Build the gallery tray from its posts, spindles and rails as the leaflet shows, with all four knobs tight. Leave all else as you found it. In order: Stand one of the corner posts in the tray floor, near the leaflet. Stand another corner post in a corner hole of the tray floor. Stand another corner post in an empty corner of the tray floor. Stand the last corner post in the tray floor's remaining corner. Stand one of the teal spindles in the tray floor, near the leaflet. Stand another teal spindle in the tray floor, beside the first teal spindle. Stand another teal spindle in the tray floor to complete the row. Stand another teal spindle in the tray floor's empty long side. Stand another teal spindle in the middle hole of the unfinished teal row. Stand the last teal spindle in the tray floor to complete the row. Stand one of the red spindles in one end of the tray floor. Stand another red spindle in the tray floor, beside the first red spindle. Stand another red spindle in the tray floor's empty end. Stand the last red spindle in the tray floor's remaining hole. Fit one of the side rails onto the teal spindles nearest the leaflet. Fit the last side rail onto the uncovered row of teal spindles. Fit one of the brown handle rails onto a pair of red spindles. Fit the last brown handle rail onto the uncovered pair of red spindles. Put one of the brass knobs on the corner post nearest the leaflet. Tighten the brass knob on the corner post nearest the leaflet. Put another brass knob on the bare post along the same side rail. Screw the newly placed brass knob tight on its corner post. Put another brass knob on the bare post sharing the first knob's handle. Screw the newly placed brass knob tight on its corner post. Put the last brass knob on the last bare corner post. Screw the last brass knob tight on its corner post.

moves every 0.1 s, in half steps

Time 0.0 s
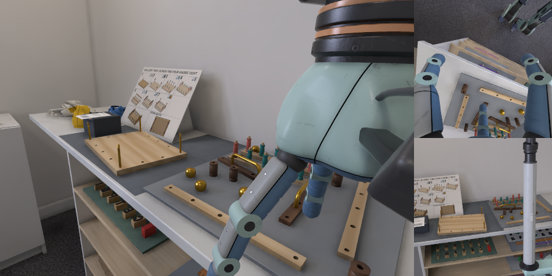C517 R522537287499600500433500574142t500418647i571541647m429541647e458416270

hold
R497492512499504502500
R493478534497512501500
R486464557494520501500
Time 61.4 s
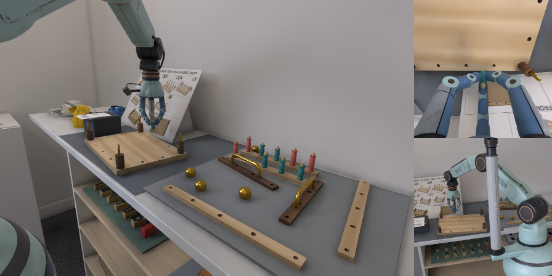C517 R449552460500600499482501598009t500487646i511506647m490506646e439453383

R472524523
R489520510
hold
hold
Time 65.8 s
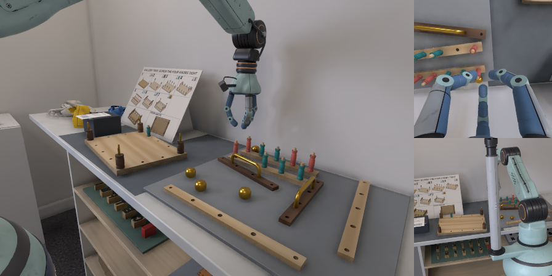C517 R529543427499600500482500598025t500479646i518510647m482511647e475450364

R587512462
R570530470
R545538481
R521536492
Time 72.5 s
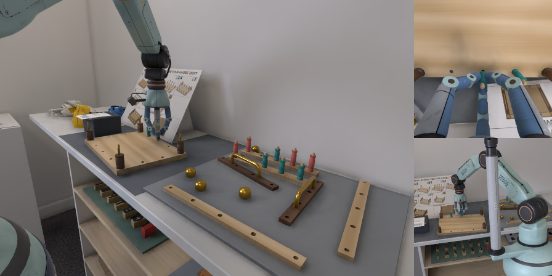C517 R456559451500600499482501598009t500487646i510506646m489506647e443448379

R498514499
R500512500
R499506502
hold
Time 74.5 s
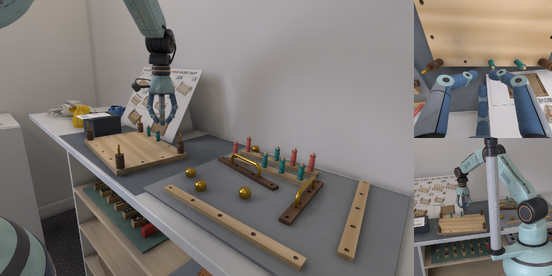C517 R463546447500600500482500598025t500480647i517511646m482510647e445441373

R584478448
R592496446
R592504446
R590506445
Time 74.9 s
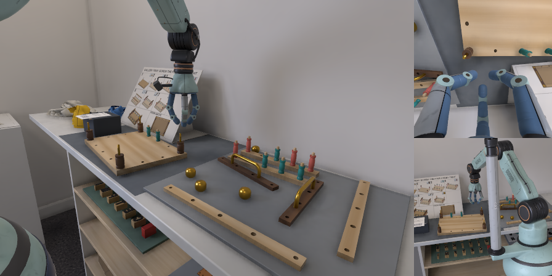C517 R482545435499600500482500598025t500480647i517511646m482510647e453436366

R590504445
R590504445
R590504445
R593504445
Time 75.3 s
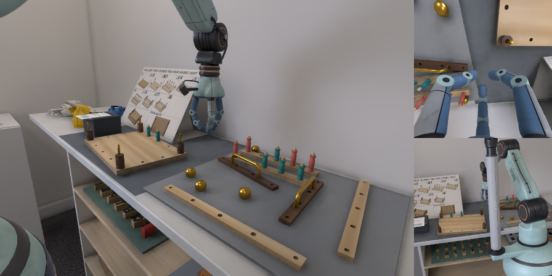C517 R502546423499600500482500598025t500480647i517511646m482510647e462436361

R593504445
R590506445
R590506445
R590504445
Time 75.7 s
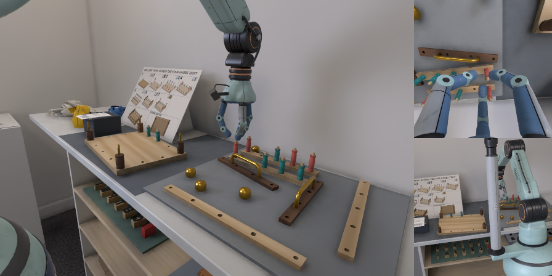C517 R520547412499600500482500598025t500480647i517511646m482510647e471437356

R588504449
R581508453
R565514460
R542518474
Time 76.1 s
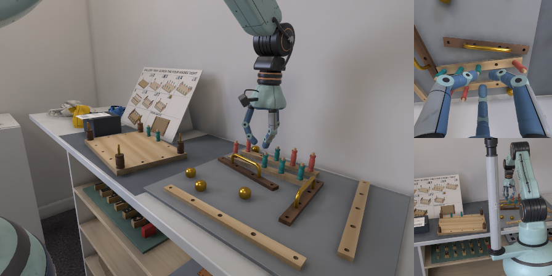C517 R538549400499600500482500598025t500480647i517511646m482510647e479442352

R522520488
R507512497
hold
R500500500
hold
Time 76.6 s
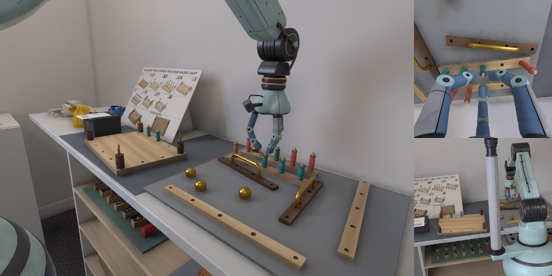C517 R539551399499600500482500598025t500480647i517511646m482510647e481443352

hold
hold
R500520500
R500540500
R502542501
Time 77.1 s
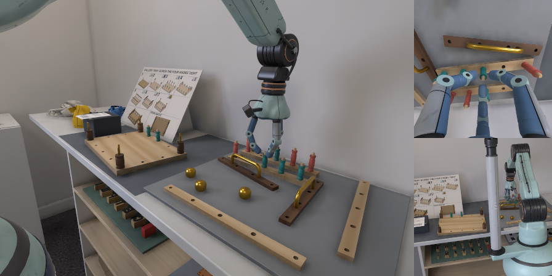C517 R539555399499600499482500598025t500480647i517511646m482510647e482446353

R500530500
R500518500
hold
hold
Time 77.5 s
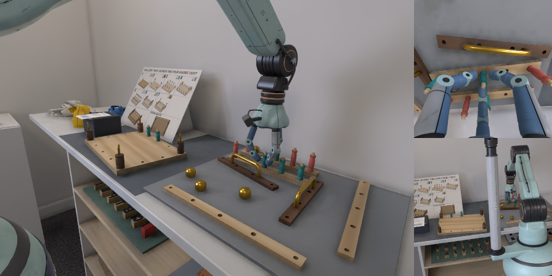C517 R540560399499600500482500598025t500480647i517511646m482510647e484448354

hold
Rt500505500i496497500m505498500
hold
Rt500505500i496497500
Rt500505500i496497500m505497500
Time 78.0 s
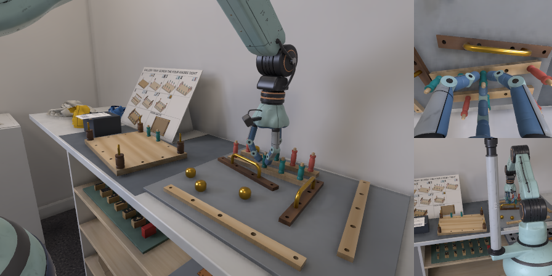C517 R540560399500600500482500598016t500484647i514508647m486508647e483448354

Rt500505500i496498500m504497500
Rt500505500i496498500m505497500
R500498500t500502499i497498498m503498498
R500498500t500506496i492495495m508495495
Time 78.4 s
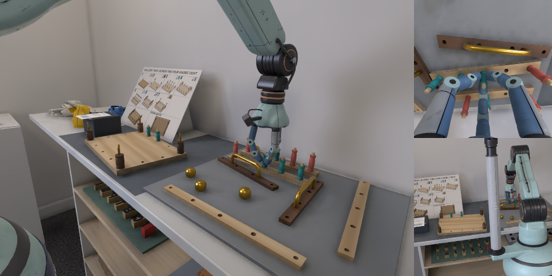C517 R540560399500600500482500598011t500487647i512507647m488507648e483448354

R500488500t500510494i487492491m513492491
R500472500t500511494i486492492m514492492
R500466500
R500472500i487493493
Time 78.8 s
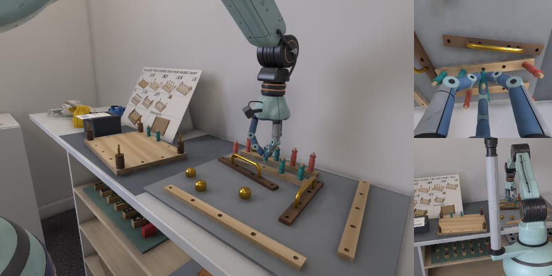C517 R540554399500600500482500598009t500488646i511506646m489506646e482445353

R500480500
hold
hold
hold
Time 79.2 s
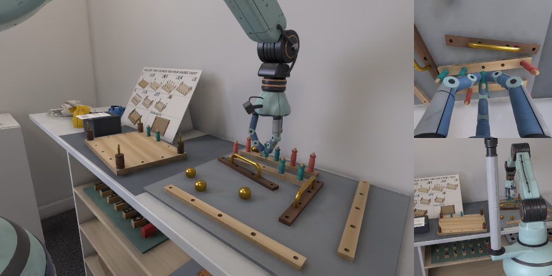C517 R540553399500600500482500598009t500488646i512506646m489507646e482444352

R490482505
R474464512
R446466526
R425478538
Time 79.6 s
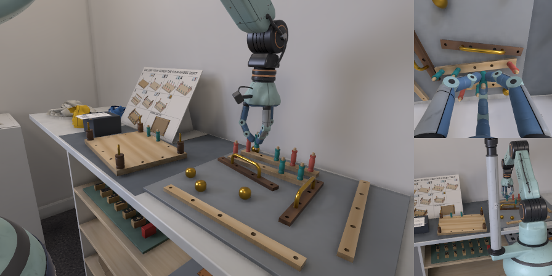C517 R531547404500600500482500598009t500488646i512506646m489506646e477440352

R413486545
R408490546
R408494546
R411494546
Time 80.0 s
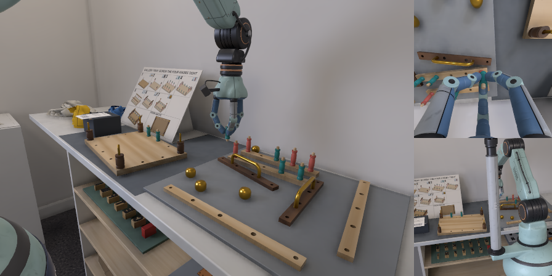C517 R514545413500600499482501598009t500488646i512506646m489506646e467435355

R411494546
R411494546
R411494546
R411494546
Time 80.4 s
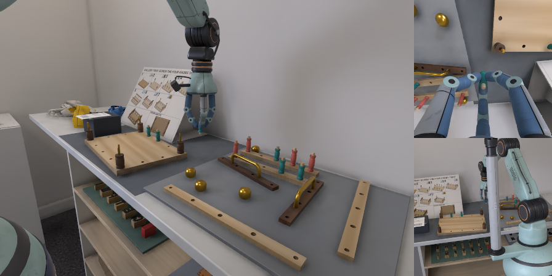C517 R492543424500600499482501598009t500488646i512506646m489507646e458432359

R411496546
R411498546
R414512543
R424530540
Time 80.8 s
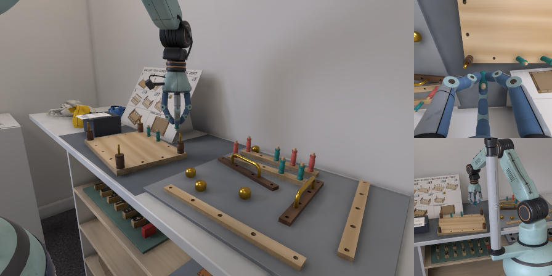C517 R473545434500600499482501598009t500488646i512506646m489507646e451433364

R448548527
R474558515
R491550504
R497532501
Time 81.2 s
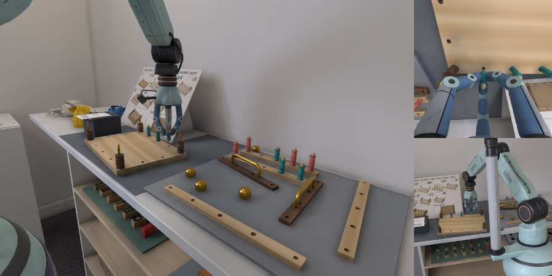C517 R467555437500600499482501598009t500488646i512506646m489507646e449438370

R500516500
hold
hold
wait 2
R500506500
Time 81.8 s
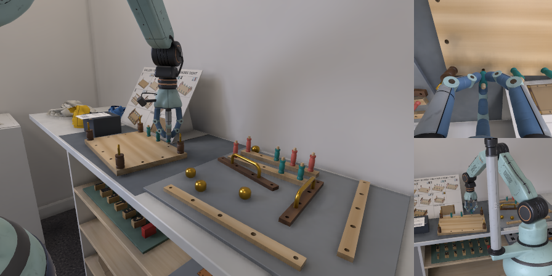C517 R467557437500600499482501598009t500488646i512506646m489507646e449439371

R500512500i487494493m512492492
R502516501
R502514501
R500514500
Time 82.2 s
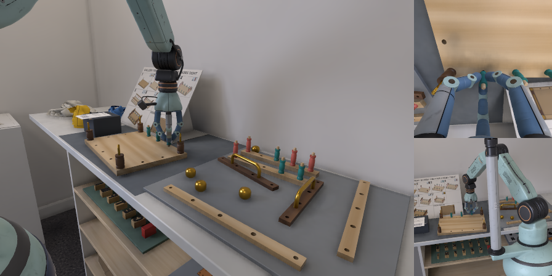C517 R468560437500600499482501598009t500488646i511506646m489506646e450441372

R498512499
R500508500
hold
R500502500
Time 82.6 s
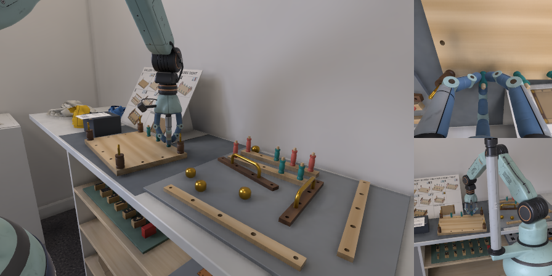C517 R467561437500600499482501598009t500488646i511506646m489506646e450442372

hold
Rt500507496i490495495m509494495
Rt500503499i497498499m503498499
Rt500499500i501501500m499501500
Rt500497500i503502500m497502500
Rt500495500i504503500m496502500
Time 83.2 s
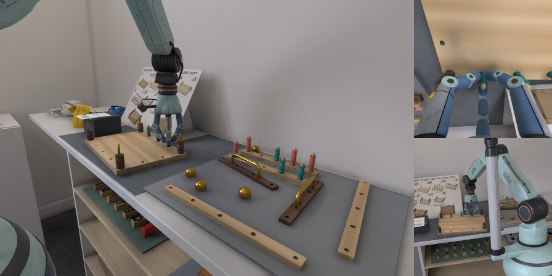C517 R467561437500600499482501598014t500486646i514507646m487508646e450441372

Rt500493500i505503500m494503500
Rm496502500
R500498500t500497500
R500494500
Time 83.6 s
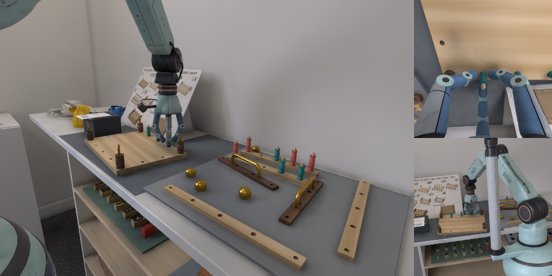C517 R467561437500600499482501598024t500480646i518510646m483510646e450442372

R503472499
R507448497
R527430491
R553426483
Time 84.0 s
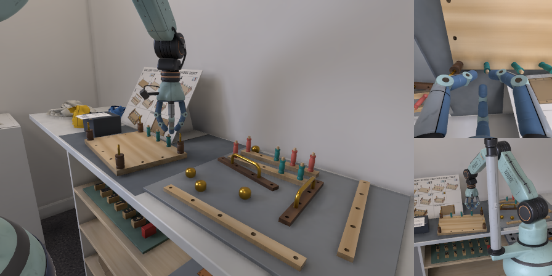C517 R471549436500600500482500598025t500480646i518510646m483510646e450437368

R580448477
R598476471
R605492471
R607498472
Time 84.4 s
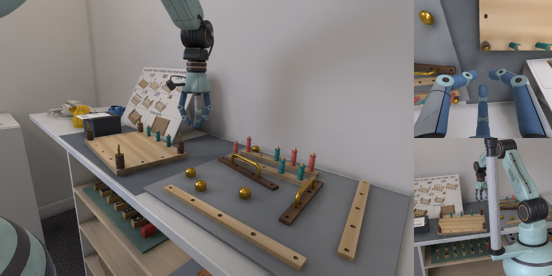C517 R493544430499600500482500598025t500480646i518510646m483510646e457435363

R607500472
R606498469
R606498469
R606500469
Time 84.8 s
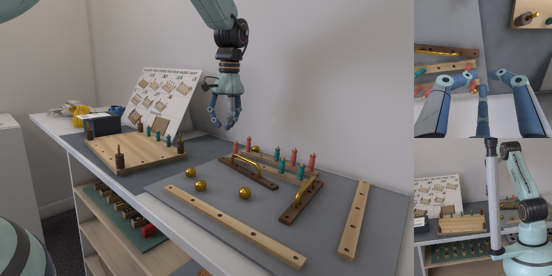C517 R516543423499600500482500598025t500480646i518510646m483510646e468440361

R605500471
R605500471
R606500469
R605504471
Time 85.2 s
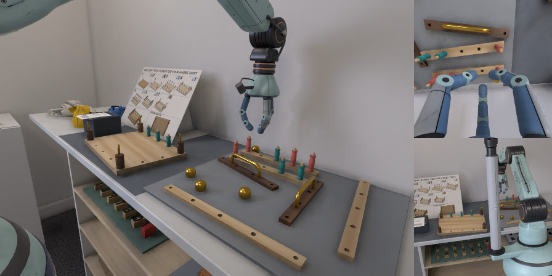C517 R539543416499600500482500598025t500480646i518510646m483510646e479448359

R588520475
R565536482
R539540491
R515532498
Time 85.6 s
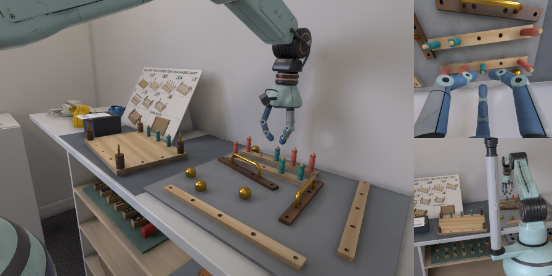C517 R551549412499600499482500598025t500480646i518510646m483510646e488460359

R503518499
hold
hold
hold
hold
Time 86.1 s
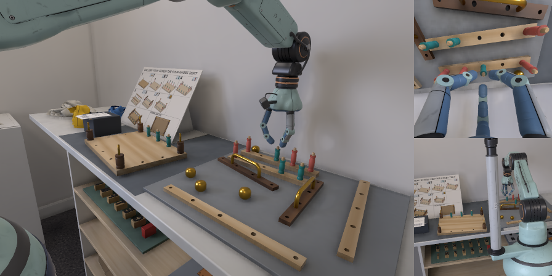C517 R552552412499600500482500598025t500480646i518510646m483510646e488461359

R497520501
R497540501
R500542500
R500532500
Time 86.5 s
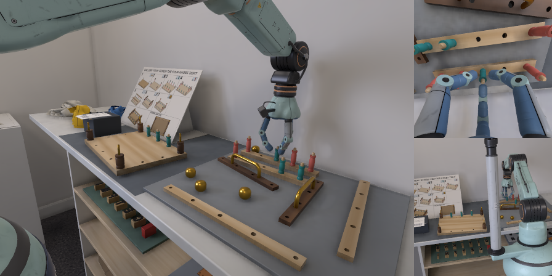C517 R551558412499600499482500598025t500480646i518510646m483510646e489463360

R500516500
R500506500
hold
hold
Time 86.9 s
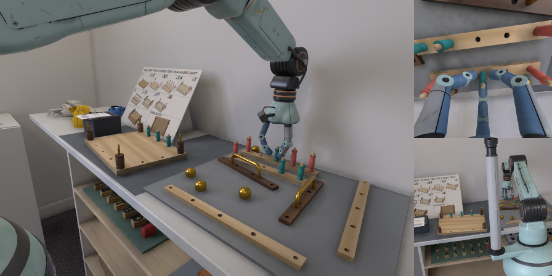C517 R551560412499600500482500598025t500480646i518510646m483510646e489464360

Rt500504500i496498500m503498500
hold
Rt500504500i496498500m503498500
Rt500504500i496498500m504498500
Rt500504500i496498500
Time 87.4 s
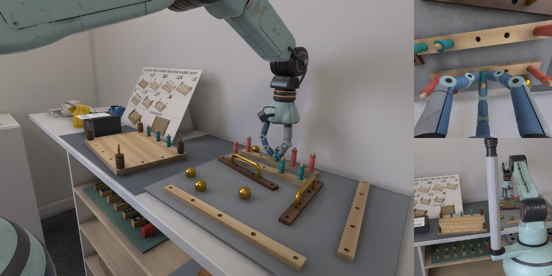C517 R551560412500600500482500598016t500484646i514508647m486508646e489464360

Rt500504500i496498500m504498500
Rt500504500i495497500m504498500
Rt500502499i496498498m503498498
Rt500506496i492495494m508495495
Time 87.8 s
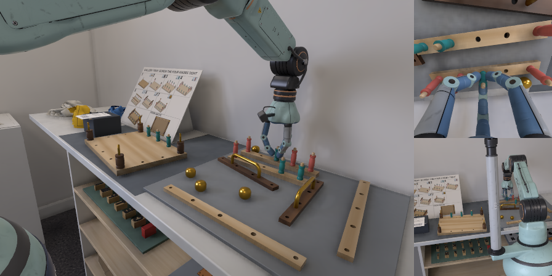C517 R551560412500600500482500598011t500487647i512507648m488507647e489464360

Rt500510494i487492491m513493492
R500500500
R500498500
R500492500m512493493
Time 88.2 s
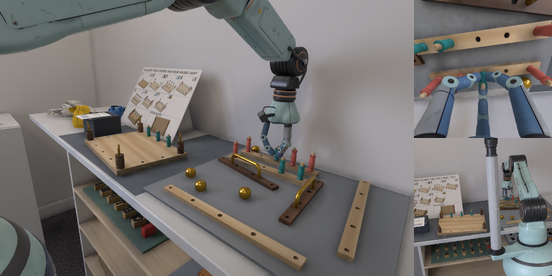C517 R551560412499600500482500598009t500487646i511506646m489506646e489464360

R500480500
R500468500
R500466500
R500474500
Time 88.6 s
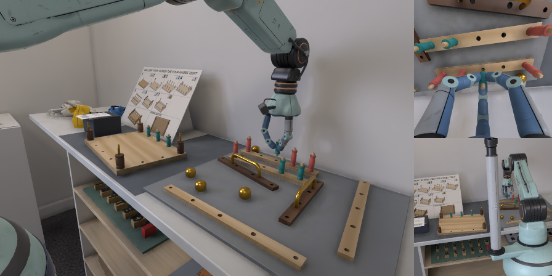C517 R551554412500600500482500598009t500487646i511506646m489506646e489461359

R500488500
R500496500
hold
hold
R488482497
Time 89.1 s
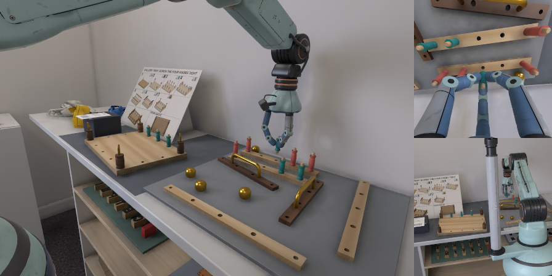C517 R551553412500600500482500598009t500487646i511506646m489506646e488461359

R468466494
R438470490
R413484484
R400494483
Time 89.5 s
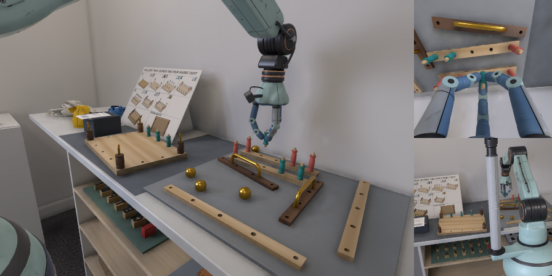C517 R542548411500600500482500598009t500487646i511506646m489506646e480447356

R398500482
R397504484
R397504488
R397504495
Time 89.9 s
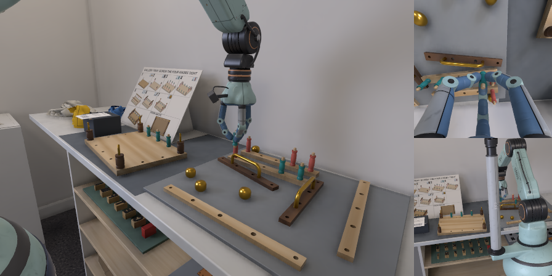C517 R516548407500600500482500598009t500487646i511506646m489506646e469434353

R398504501
R398504505i487494493m511492493
R399504511
R399504515
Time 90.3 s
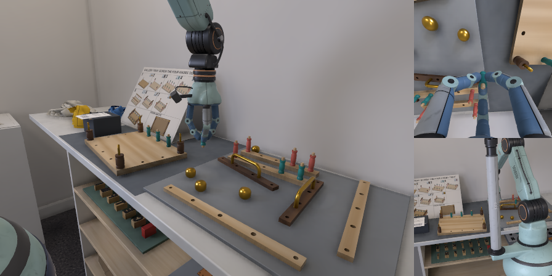C517 R494548408500600500482500598009t500487646i511506646m489506646e458427353

R400506518
R399506522
R400506525
R402504526
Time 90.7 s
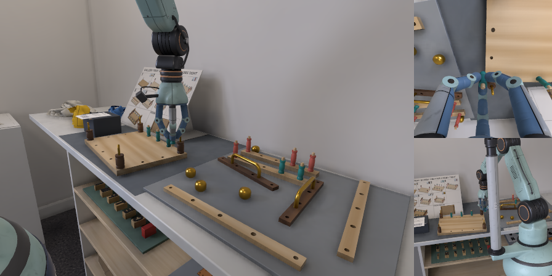C517 R474550413500600499482501598009t500487646i511506646m489506646e449425355

R400504528
R402504529
R403506532
R402506533
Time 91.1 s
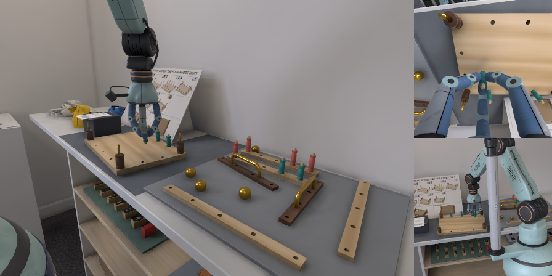C517 R450551420501600499482501598009t500487646i511506646m489506646e441425359

R402506533
R405504533
R403504532
R402506533
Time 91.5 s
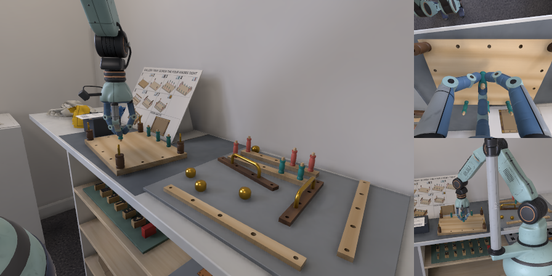C517 R428552427501600499482501598009t500487646i511506646m489506646e432428364

R406506531
R417508528
R431512523i488494494m512493493
R457518516
